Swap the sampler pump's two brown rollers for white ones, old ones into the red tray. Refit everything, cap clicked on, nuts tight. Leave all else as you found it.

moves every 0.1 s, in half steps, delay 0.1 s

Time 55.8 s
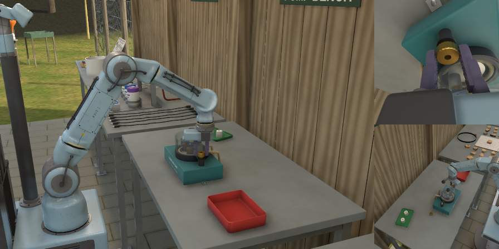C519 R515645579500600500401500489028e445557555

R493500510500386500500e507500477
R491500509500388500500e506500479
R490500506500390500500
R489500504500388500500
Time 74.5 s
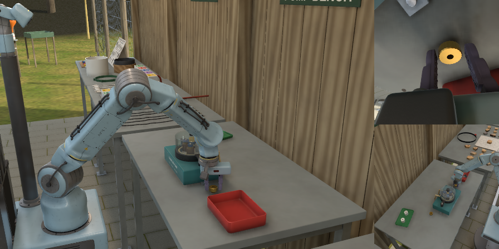C519 R517667554500600499600500501036e459567522

R492430530500520500500
R487420547500530500500
R482416558500538500500
R481420564500542500500
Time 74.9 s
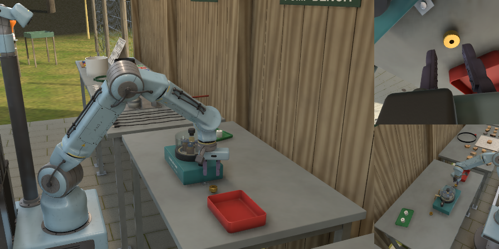C519 R515652560500600500599500488033e453560527

R481420569500546500500
R479424572500548500500
R478426576500550500500
R479432577500552500500
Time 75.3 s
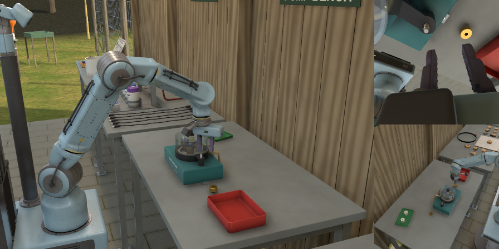C519 R511635575500600500589500455033e445555536

R479434581500554500500
R478442585500556500500
R475454586500558500500
R476476580500554500500
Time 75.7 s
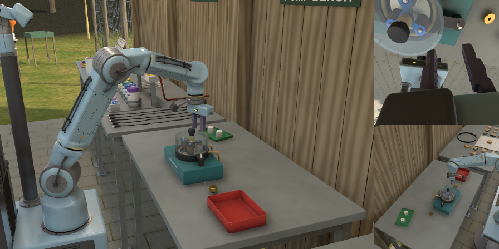C519 R506621593500600499564500423033e441553546

R482504563500542500500
R490532542500528500500
R496552522502516501500e517510506
R497558510502508501500e518510500
